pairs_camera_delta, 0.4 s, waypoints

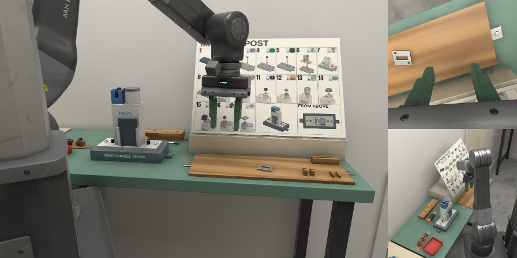R 78 -12 696, 0 96 29, -93 -11 35, 48. Camera 303, -1 -96 -28

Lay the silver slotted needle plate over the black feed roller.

position x=+97 y=+72 z=-10 rotation rx=-0.2 ry=+3.6 rz=+0.5
